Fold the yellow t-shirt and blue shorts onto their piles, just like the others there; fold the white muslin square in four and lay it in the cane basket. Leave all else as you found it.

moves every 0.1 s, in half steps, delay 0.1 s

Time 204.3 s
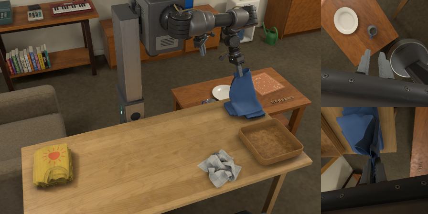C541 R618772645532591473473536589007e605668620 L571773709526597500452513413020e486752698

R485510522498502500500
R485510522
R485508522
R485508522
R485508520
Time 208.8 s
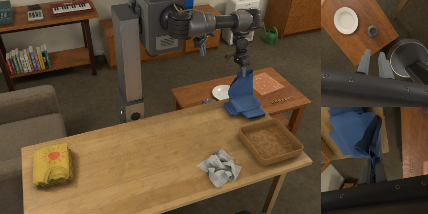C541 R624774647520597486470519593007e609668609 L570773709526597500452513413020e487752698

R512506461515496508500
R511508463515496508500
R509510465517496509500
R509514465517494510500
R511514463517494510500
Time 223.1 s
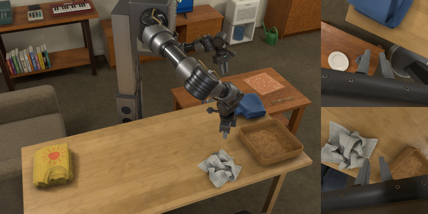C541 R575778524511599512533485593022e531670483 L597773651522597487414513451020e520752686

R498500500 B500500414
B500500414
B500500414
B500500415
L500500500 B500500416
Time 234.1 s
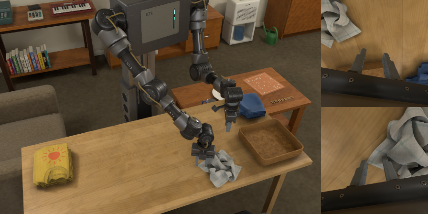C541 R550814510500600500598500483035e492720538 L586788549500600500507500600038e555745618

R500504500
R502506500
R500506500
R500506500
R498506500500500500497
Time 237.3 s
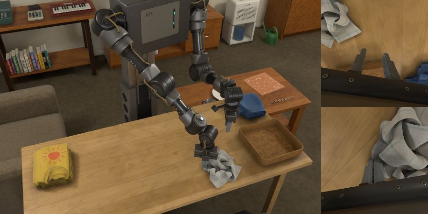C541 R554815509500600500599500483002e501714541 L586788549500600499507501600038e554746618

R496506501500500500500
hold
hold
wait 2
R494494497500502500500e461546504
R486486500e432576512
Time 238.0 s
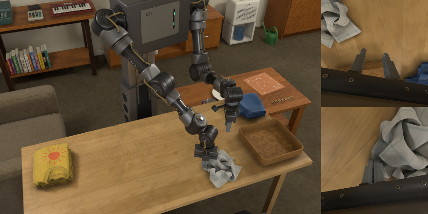C541 R554815509500600500598500483002e500714541 L586788549500600499507501600038e554746618

R475480504e429574516
R469480506500506500500e443554516
R465480503500512500500e449546517
R464482501500518500500e455542520
R462484501502522500500e456538522
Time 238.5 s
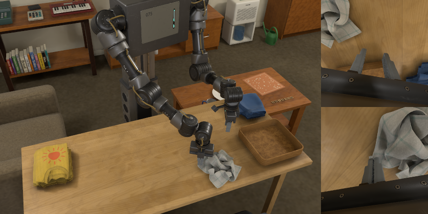C541 R548810509500600499597500477002e485730545 L586788549500600500507500600038e555746618

R458486500502524500500e460536525
R456488500500526502500
R458490500500526502500
R462492501500524500500
R464494501500522500500
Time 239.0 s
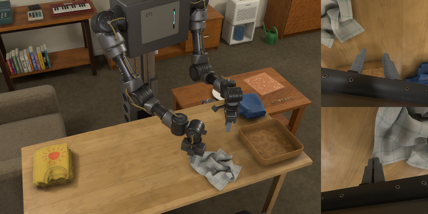C541 R537807509500600500590500456002e475739551 L586788549500600500507500600038e554746618

R465496501500520500500
R469498502500518500500
R476498501500516500500
R486500500
hold
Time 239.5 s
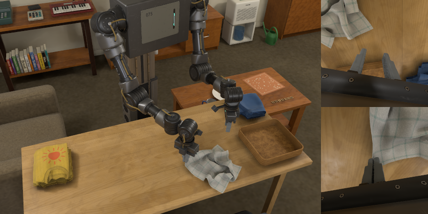C541 R530806509500600500582500442002e469743555 L586788549500600500507500600038e554746618

R500500500
hold
hold
L494506497
L487514494502502500500
L481524491
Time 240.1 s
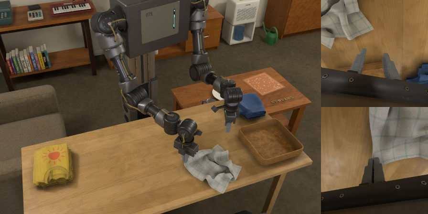C541 R529806509500600500582500442002e468743556 L585789548500600500507500600038e554746618

L479528489500504500500
L478534487500506500500
L478538487500506500500
L480540487500504500500
L481542489500504502500
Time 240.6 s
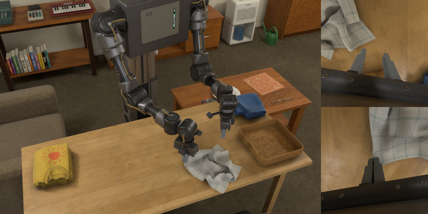C541 R529806509500600500582500442002e468743556 L580797545500600501511499599038e555746618

L485542490500506502500
L487544490498506500500
L489542492498504500500
L491540495
L495536495
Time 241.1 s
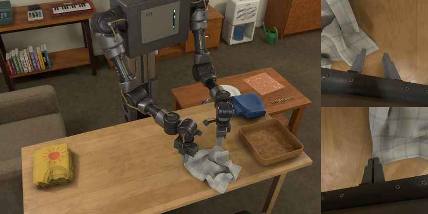C541 R530806509500600500582500442002e468743556 L576808543500600501515499599038e558745617

L496532497
L498522498
L498510500
hold
hold
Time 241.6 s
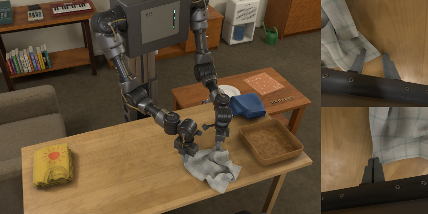C541 R530806509500600500582500442002e468743556 L575814542500600500515500599038e559744616

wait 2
L500502500
L500506500
L500506500
L500506500
L500506500
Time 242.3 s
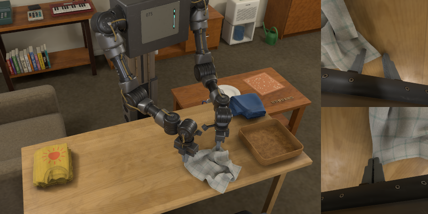C541 R530806509500600500582500442002e468743556 L575815542500600500515500599038e560744616

L500506500
hold
L500506500502500500496
hold
L500506498502500500491
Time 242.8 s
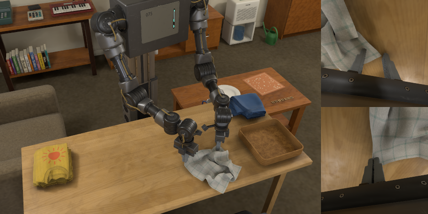C541 R529806509500600500582500442002e468743556 L575815542500600500516500599038e560744616

L499506496
L498506498502500500494
L499506496
L501504496500500500496
L499504496
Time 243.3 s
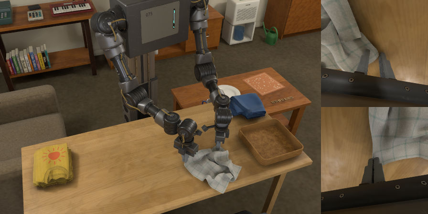C541 R529806509500600500582500442002e468743556 L575815541500600500516500599023e560744614

L499504496500500500495
L499506496
L499506496502500500496
L499504496
L499504496502500500497
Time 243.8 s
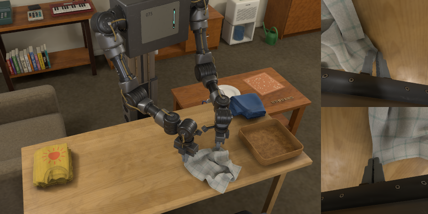C541 R529806509500600500582500442002e468743556 L575815540500600500515500599009e560743613

L499506496500500500500
L499506496
L499506496
L499504494
hold
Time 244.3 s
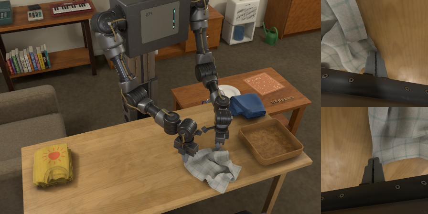C541 R529806509500600500582500442002e468743556 L575815539500600500515500599002e561742612

L500506498
hold
L500504502
hold
hold
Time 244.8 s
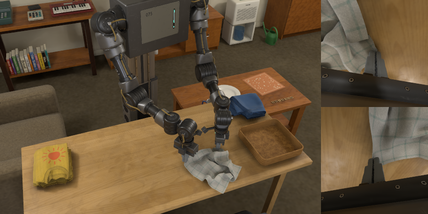C541 R529806509500600500582500442002e468743556 L575815538500600500515500599002e561742612

hold
hold
L500504500e513494496
Le523490491
Le530488488
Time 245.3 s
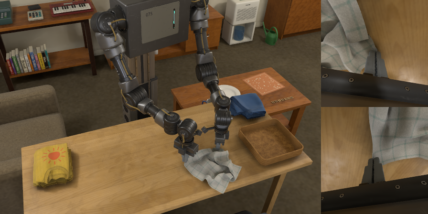C541 R529806509500600500582500442002e468743556 L575815538500600500515500599002e561742612

Le532486486
Le535482483
Le535480481
Le535476479
Le536474477
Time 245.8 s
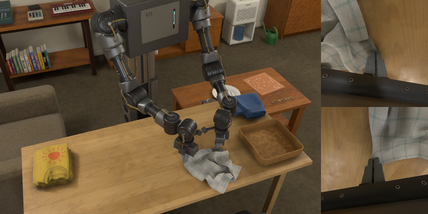C541 R529806509500600500582500442002e468743556 L575815538500600500515500599002e569738608

Le536472475
Le534470475
Le530468474
Le528468474
Le526468473
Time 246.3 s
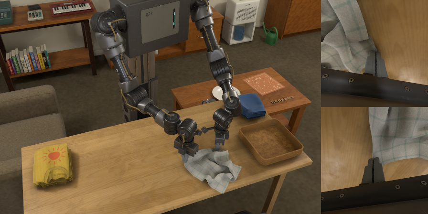C541 R529806509500600500582500442002e468743556 L575815538500600500515500599002e578731602

Le524468473
Le520468475
Le516470476
hold
Re500496488
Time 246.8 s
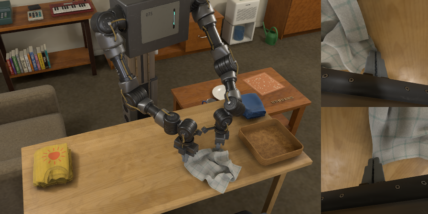C541 R529806509500600500582500442002e468743556 L575815538500600500516500599002e583724596

hold
Re501492476
Re504490474
Re504488470
Re506486471
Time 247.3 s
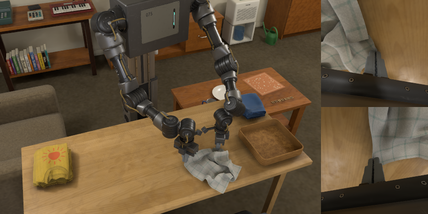C541 R530806509500600499582500442002e468742551 L575815538500600500515500599002e584723596

Re505484466
Re505480464
Re505478462
Re506476458
R500500498e506474456
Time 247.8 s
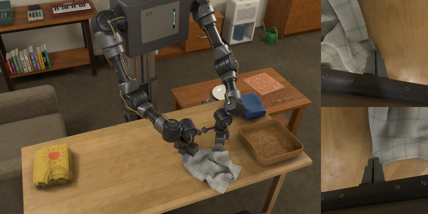C541 R529806509500600500582500442002e469738543 L575815538500600500515500599002e584723596

Re506472456
Re504470456
Re504470456
Re504468458
Re506468460
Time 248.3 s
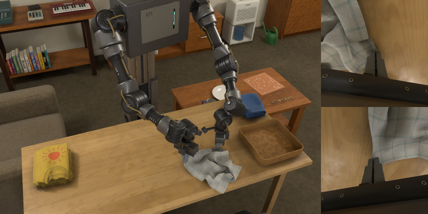C541 R530806509500600500582500442002e470731532 L575815538500600500515500599002e584723596

Re505466462
Re507468465
Re507466467
R500498500500500498500e498474471 L500502502498498500500
R500496500499500494500e483490479 L500496502493496503500
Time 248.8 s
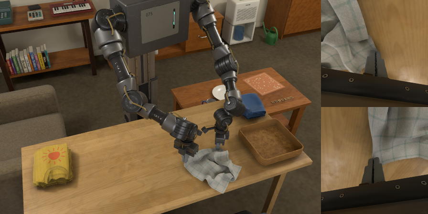C541 R530806509500600500582500442002e471723523 L575815538500600500515500599002e584723596

R498496502497498490500e466506487 L500490502491492505500
R500492502498496486500 L500484500489492505500
R498490502498496484500 L500480502487490504495
R498488502496496483500 L498478502485490506500
R500484500496496483500 L500474502485490506500
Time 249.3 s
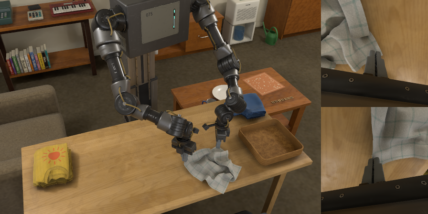C541 R529804509511599498582490444002e463723519 L575811539497600491508509599000e589726603

R500482500497496481500 L502472500485488506500
R498478498497496481500 L502470500485488506500
R496476499495496479500 L500466502485488508500e526506542
R498474500495496479500 L500462502483488508500
R498472500495496479500 L500460502483486508500
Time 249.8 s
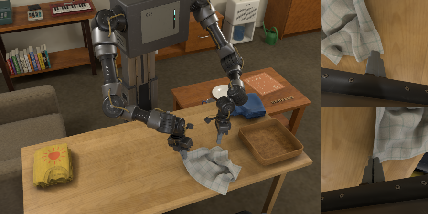C541 R529799509527596495581474448002e450726518 L575804539493597477497523597000e595729614

R500468500495500479500 L500458500481486507500
R498462498493506479500 L500456500481488505500
R499454496493510479500 L504452501479488505500
R499446494493510479500 L504446501477488503500
R499440492493510479500 L506440499475488503500
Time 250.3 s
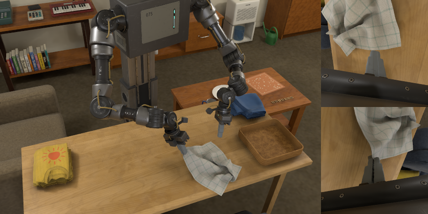C541 R529789508543589488573457447002e436727518 L575792539492591460485539591000e600731626

R499436490493510479500 L508436497477488503500
R500434488491512478500 L511434495477488503500
R502432488491512478500 L511432494478488501500
R502432488493510481500 L511430494476488501500
R501434490493510481500 L511432494476488501500
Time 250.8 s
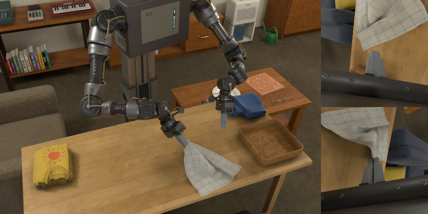C541 R528772506557579478559441444002e425727518 L578775538496581442475556579000e604731637

R503436490494508483500 L509432493478490501500
R504438488494508487500 L509436493484492502500
R504440486495506491500 L508438489488494500500
R506444487495504493500 L508440487490496499500
R506446487495504493500 L508442489492496499500
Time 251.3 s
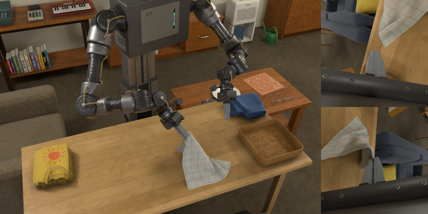C541 R529756503564571470548432444002e422725517 L580759536501571430469567568000e606730641

R506446489497504493500 L510442489492496499500
R505448491497504493500 L510446489492496501500
R506450489497504493500 L510448489492496501500
R506452489497504493500 L507450491492496499500
R506454489497504493500 L508452489492496499500
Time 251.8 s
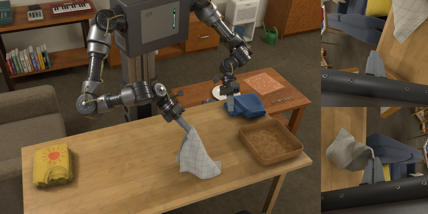C541 R531743500567566465542428445002e424720512 L582744533503566425467572561000e610725636

R506458489497504493500 L508454489492496499500
R507460491497504493500 L509458491494496499500
R507462491497502495500 L507460491494496499500
R505466491497502495500 L507464491494498499500
R505474493497502495500 L505472493496498499500
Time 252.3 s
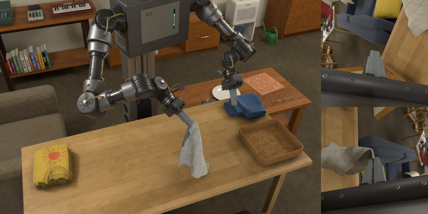C541 R532733497569561462537424446002e427715507 L584734531507561421466576556000e613720631

R503486496498502498500
hold
hold
hold
hold
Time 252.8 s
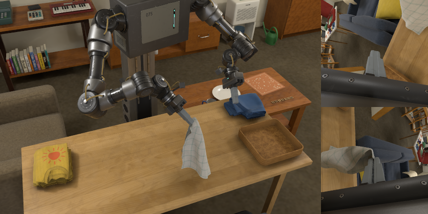C541 R533730496570560460535424446002e428713506 L585731530507560420465576554000e615718629

hold
hold
hold
hold
hold
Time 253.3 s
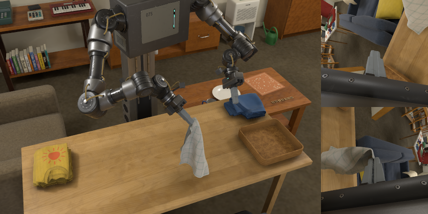C541 R533730496570560460535424446002e428713506 L585731530507560420465576554000e615718630

hold
hold
hold
hold
hold
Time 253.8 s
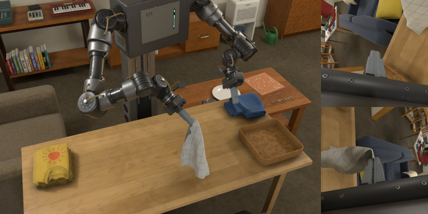C541 R533730496570560460535424446002e428713506 L585731530507560420465576554000e615718630

hold
hold
hold
hold
hold
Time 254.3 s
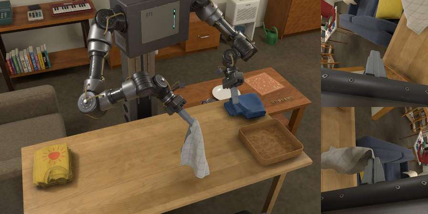C541 R533730496570560460535424446002e428713506 L585731530507560420465576554000e615718630

hold
hold
hold
hold
hold
hold
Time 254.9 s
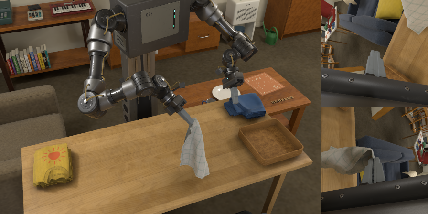C541 R533730496570560460535424446002e428713506 L585731530507560420465576554000e615718630

hold
hold
R500494500500504502500 L492504503497498506510
R500488498500508502500 L485510506496496514500
R500486498501512504500e537460471 L480512509495494518500
R501484496501512504500e541444466 L478514511493492517504
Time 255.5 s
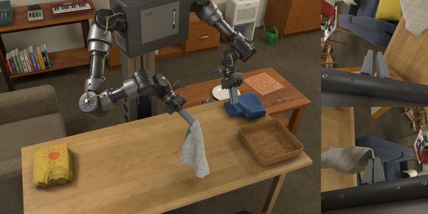C541 R533729496568560459534424445002e431712505 L583732531506559420461576553010e613721631

R503482496501514506500e551422453 L474516510493492519500
R503480496499514506500e556396449 L474518510493492521505
R506476499499514506500e562360446 L472516510493492523500
R501478494501516506500e565328455 L470518512493492523505
R501478494503518507500e573322470 L468518512491490523500
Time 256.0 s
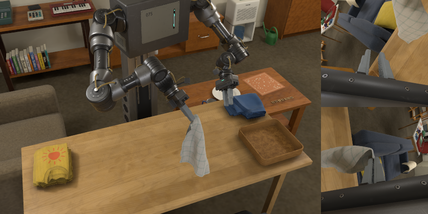C541 R533724496561563451531425442002e443690494 L577736533501556417445570546019e606730640

R495478491503520508500e580330493 L468520514490490525505
R494476489501520508500e582352508 L466522513492490527500
R496474487499522508500e577376523 L468520514492490527504
R499474490501520508500e570398530 L466522513490488527500
R499474492501520508500e562412533 L466522513490488527505
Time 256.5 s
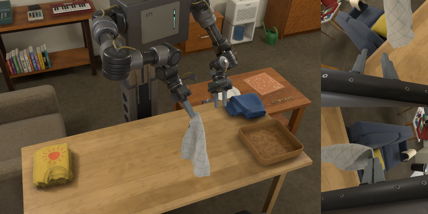C541 R533718493548566442524426437002e462650492 L569741536497549413427558536033e592741650

R499474494501520508500e557424537 L463522515490488527500
R499474496501520508500e555434540 L464522513490490527500
R501474494501520506500e547436541 L466522513492490527500
R501474494499520506500e543440540 L468522514492488527500
R501476492499520506500e537452538 L468522514492488525500
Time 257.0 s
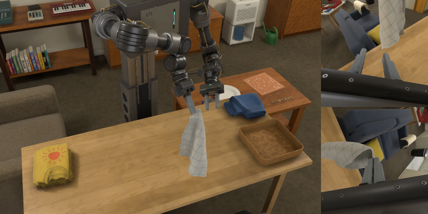C541 R533712491533569435518428433002e475631501 L560747539494541409412540524038e573749662

R499478494501518508500e531460535 L466522513490490525503
R499476494501518506500e526464532 L468520512490490525500
R501478494501518506500e524470530 L470518512493490523500
R501478494499516506500e524472530 L470518510493490523500
R501480494499516506500e520474527 L472518510493492521500
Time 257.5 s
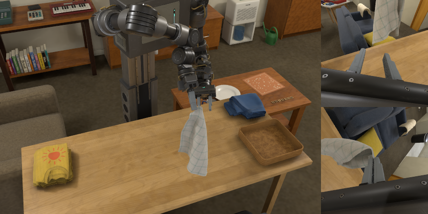C541 R533706490518570431510429430002e483621510 L552752543495533406403521513041e556751670

R501480496499514504500e518476527 L474516510493492519500
R501482496501514504500e516478527 L477516509495494520500
R501484496499512504500e517478525 L477514507495494518500
R499486496499510504500e515482522 L481512507496494516500
R500490500500506502500e510488516 L487508504497496510500
